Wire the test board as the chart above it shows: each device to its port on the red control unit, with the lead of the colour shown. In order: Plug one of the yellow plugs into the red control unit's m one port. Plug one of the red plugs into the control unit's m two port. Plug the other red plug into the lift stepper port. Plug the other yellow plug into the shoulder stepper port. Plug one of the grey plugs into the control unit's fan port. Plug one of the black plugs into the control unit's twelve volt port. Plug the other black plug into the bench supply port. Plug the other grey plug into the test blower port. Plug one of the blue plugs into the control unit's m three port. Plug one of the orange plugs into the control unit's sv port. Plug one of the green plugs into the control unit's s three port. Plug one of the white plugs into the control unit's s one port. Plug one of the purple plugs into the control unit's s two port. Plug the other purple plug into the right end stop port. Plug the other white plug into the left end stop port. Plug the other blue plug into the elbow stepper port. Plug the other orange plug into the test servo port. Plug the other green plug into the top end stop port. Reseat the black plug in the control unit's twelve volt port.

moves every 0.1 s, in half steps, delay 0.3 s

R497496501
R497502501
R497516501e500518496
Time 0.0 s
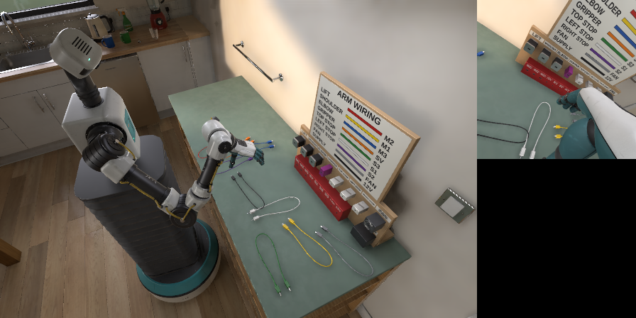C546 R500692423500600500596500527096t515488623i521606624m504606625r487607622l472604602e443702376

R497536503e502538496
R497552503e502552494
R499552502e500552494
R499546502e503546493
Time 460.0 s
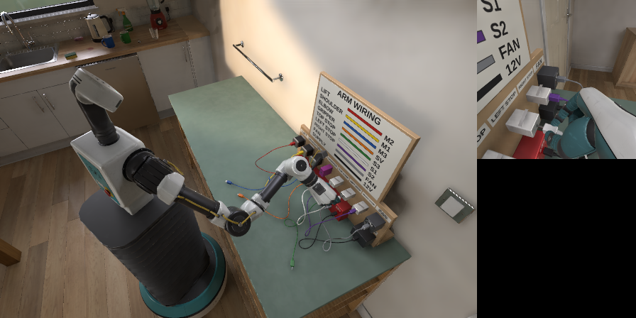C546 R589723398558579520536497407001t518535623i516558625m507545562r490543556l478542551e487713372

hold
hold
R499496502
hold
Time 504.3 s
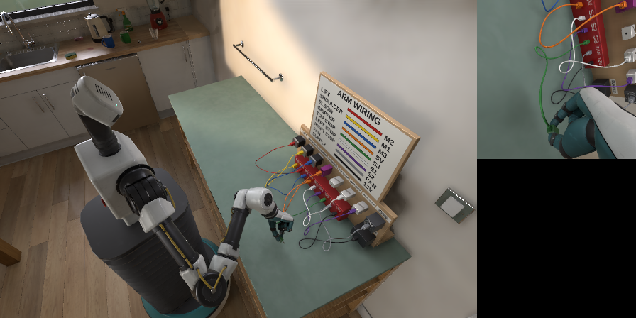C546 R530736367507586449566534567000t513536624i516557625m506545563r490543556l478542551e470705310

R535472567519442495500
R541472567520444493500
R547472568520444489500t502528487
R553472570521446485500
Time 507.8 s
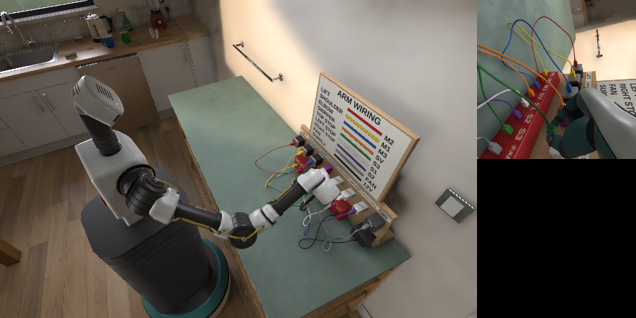C546 R580724413554579528458496591001t515535624i516558625m506545562r490543556l478542551e494705357

R505496504
R505496504
R504496502
R504496502
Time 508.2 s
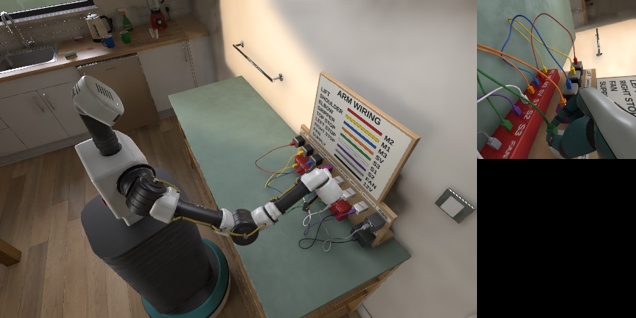C546 R582724414554579528458496591001t515535624i516558625m506545562r490543556l478542551e495703359

Rt503517494i503484494m500500501
Rt503520493i503481493
R499496502t504522491i504479491
Rt504525490i505476489
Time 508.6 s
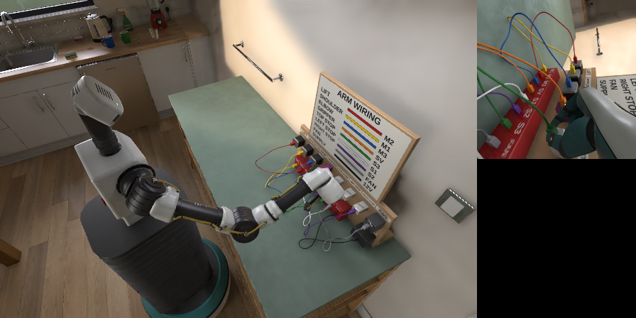C546 R583724414554580528458496591001t515535624i516558625m506545562r490543556l478542551e495702361

Rt504527488i506473487
Rt504529487i506472486
hold
hold
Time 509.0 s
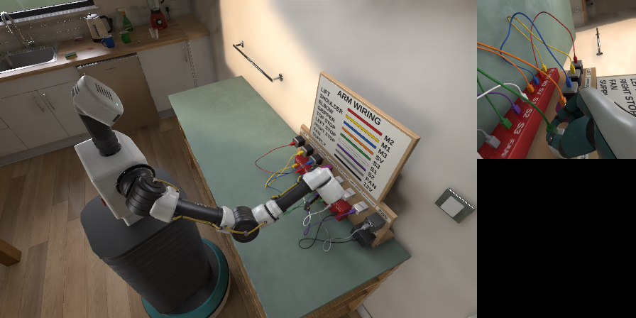C546 R583724414554580528458496591000t515536624i516558625m506545563r490543556l478542551e495702361

R504496502
R507496503
R509496504
R511496505
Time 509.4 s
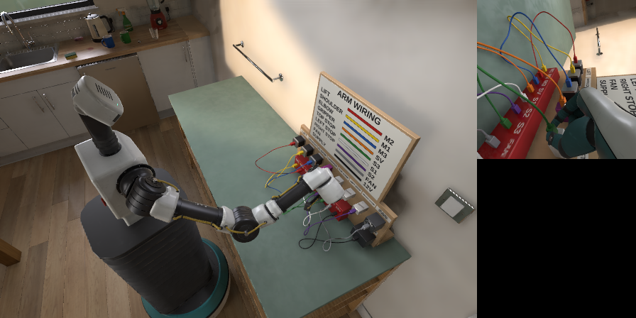C546 R584724414554579528458496591000t515536624i516558625m506545563r490543556l478542551e496702361

R512496503
R514498504
R514498502
R513496501
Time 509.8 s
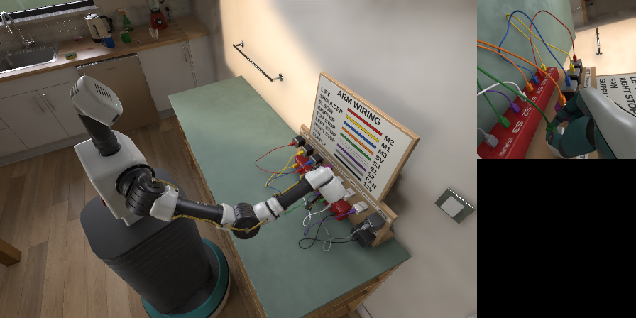C546 R585723414553580528458496591000t516536624i516558625m506545563r490543556l478542551e497700363

hold
hold
R505498498t501522490i504476489
R501498498t500509497i501490497
